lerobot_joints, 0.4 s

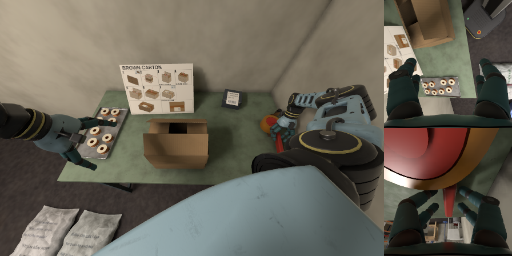R joints 52 77 -110 43 129 -72 80, 202 -636 43, -32 26 -91, -61 -79 -1, 37, tips 19 -26 131, 19 27 131, -19 27 131, -19 -27 131. L joints 121 59 -111 127 109 -68 19, 396 131 347, 9 -29 -95, -70 67 -27, 112, tips 19 66 131, 19 -66 131, -19 -66 131, -19 66 131. Torso joints 868. Base. Head -28 57. Camera 115 -35 695, 48 -25 -84, -46 -89 0
{"right_j1.pos": 52.0, "right_j2.pos": 76.8, "right_j3.pos": -110.3, "right_j4.pos": 43.0, "right_j5.pos": 129.2, "right_j6.pos": -71.7, "right_j7.pos": 80.2, "right_grip.pos": 33, "right_thumb_x.pos": 18.5, "right_thumb_y.pos": -26.2, "right_thumb_z.pos": 131.1, "right_index_x.pos": 18.6, "right_index_y.pos": 27.0, "right_index_z.pos": 131.2, "right_middle_x.pos": -18.6, "right_middle_y.pos": 27.3, "right_middle_z.pos": 131.1, "right_ring_x.pos": -18.6, "right_ring_y.pos": -26.8, "right_ring_z.pos": 131.1, "left_j1.pos": 121.4, "left_j2.pos": 59.0, "left_j3.pos": -111.5, "left_j4.pos": 126.7, "left_j5.pos": 108.6, "left_j6.pos": -68.1, "left_j7.pos": 18.6, "left_grip.pos": 100, "left_thumb_x.pos": 18.6, "left_thumb_y.pos": 65.9, "left_thumb_z.pos": 130.9, "left_index_x.pos": 18.6, "left_index_y.pos": -65.9, "left_index_z.pos": 131.1, "left_middle_x.pos": -18.6, "left_middle_y.pos": -65.9, "left_middle_z.pos": 131.3, "left_ring_x.pos": -18.6, "left_ring_y.pos": 66.2, "left_ring_z.pos": 131.2, "t1.pos": 868.4, "forward.pos": 0.0, "left.pos": 0.0, "turn_left.pos": 0.0, "pan.pos": -27.7, "tilt.pos": 57.0}

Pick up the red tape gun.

{"right_j1.pos": 50.1, "right_j2.pos": 75.0, "right_j3.pos": -110.2, "right_j4.pos": 41.0, "right_j5.pos": 130.7, "right_j6.pos": -70.9, "right_j7.pos": 79.3, "right_grip.pos": 20, "right_thumb_x.pos": 18.5, "right_thumb_y.pos": -18.1, "right_thumb_z.pos": 131.1, "right_index_x.pos": 18.6, "right_index_y.pos": 19.2, "right_index_z.pos": 131.2, "right_middle_x.pos": -18.6, "right_middle_y.pos": 19.5, "right_middle_z.pos": 131.1, "right_ring_x.pos": -18.6, "right_ring_y.pos": -19.0, "right_ring_z.pos": 131.0, "left_j1.pos": 121.4, "left_j2.pos": 59.0, "left_j3.pos": -111.5, "left_j4.pos": 126.7, "left_j5.pos": 108.6, "left_j6.pos": -68.1, "left_j7.pos": 18.6, "left_grip.pos": 100, "left_thumb_x.pos": 18.6, "left_thumb_y.pos": 66.3, "left_thumb_z.pos": 131.5, "left_index_x.pos": 18.6, "left_index_y.pos": -65.5, "left_index_z.pos": 131.5, "left_middle_x.pos": -18.6, "left_middle_y.pos": -66.3, "left_middle_z.pos": 130.6, "left_ring_x.pos": -18.6, "left_ring_y.pos": 66.2, "left_ring_z.pos": 131.2, "t1.pos": 868.4, "forward.pos": 0.0, "left.pos": 0.2, "turn_left.pos": 0.0, "pan.pos": -27.6, "tilt.pos": 57.0}
